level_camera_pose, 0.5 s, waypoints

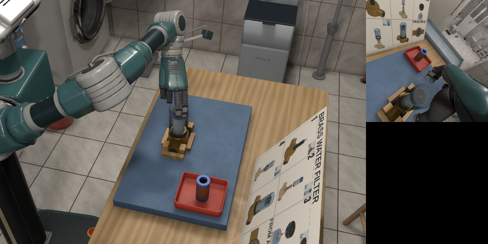R 2 869 953, 0 100 1, 12 1 -99, 79, tips 15 0 124, 24 94 125, 7 94 125, -10 40 66, -22 39 60. Camera 1061, 1 70 71, 100 -1 0
R500717488500600501512501401079t500500500i500500500m500500500r500500500l500500500

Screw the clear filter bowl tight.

R486702482500600500548500412079i500501500l501500499
